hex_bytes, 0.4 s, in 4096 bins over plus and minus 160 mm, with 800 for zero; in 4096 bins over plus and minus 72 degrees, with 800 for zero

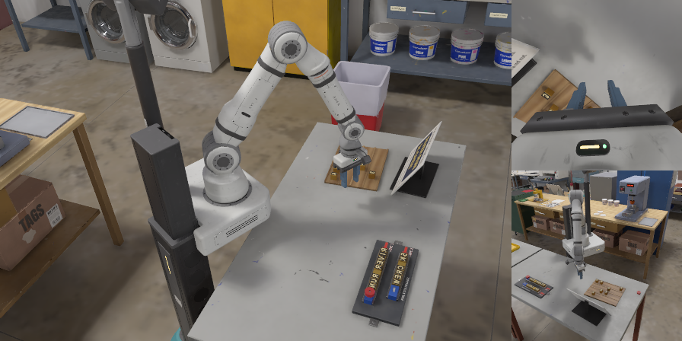R 226 1150 1391, 1 100 0, -85 0 -52, 40. Base. Camera 1244, -5 61 79, 100 9 0

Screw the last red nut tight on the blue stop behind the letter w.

34B4F68057FB8027A7A1C800800800
